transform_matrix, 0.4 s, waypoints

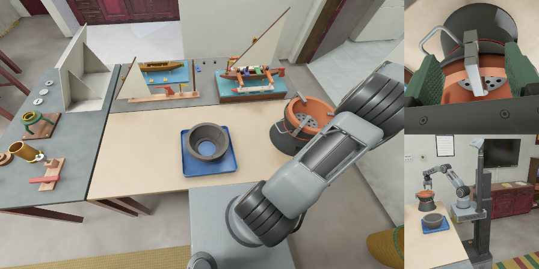R 389 -453 217, 0 0 -100, -94 34 0, 70. Base. Head -5 57. Camera 10 151 739, 54 -4 -84, -8 -100 -1
matrix: -0.336 -0.942 0.003 0.389 -0.942 0.336 -0.003 -0.453 0.002 -0.004 -1.000 0.217; gripper: 0.070
base: 0.000 0.000 0.000
head: -0.084 0.996

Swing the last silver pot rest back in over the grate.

matrix: -0.336 -0.942 0.003 0.387 -0.942 0.336 -0.001 -0.458 0.000 -0.003 -1.000 0.261
